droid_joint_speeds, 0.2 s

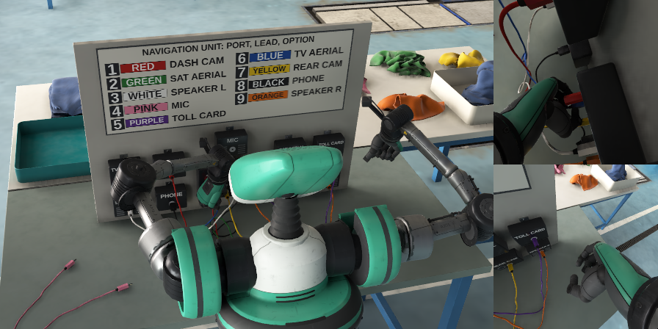R joints 146 92 -110 117 -98 91 -97, 456 -391 257, 12 40 -91, 62 -75 -25, 9, tips 18 30 106, 17 65 108, 7 43 74, -10 40 66, -22 39 59. L joints 112 21 -112 85 -92 73 -6, 593 31 77, 38 -49 -78, 12 -81 57, 0, tips 16 -36 105, 19 -57 107, 6 -46 63, -10 -43 56, -22 -42 50. Torso joints 204. Base. Camera -898 367 1272, 79 -23 -57, -25 -97 3

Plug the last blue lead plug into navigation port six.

[0.00, 0.00, 0.00, 0.00, 0.00, 0.00, 0.00, 0.90, 0.000, 0.000, 0.000, 0.000, 0.000, 0.000, 0.000, 0.000, 0.000, 0.000, 0.000, 0.000, 0.000, 0.000, 0.000, 0.01, 0.04, -0.01, 0.10, -0.02, 0.00, 0.06, 1.00, 0.000, 0.000, 0.000, 0.000, 0.000, 0.000, 0.000, 0.000, 0.000, 0.000, 0.000, 0.000, 0.000, 0.000, 0.000, 0.000, 0.000, 0.000, 0.00]
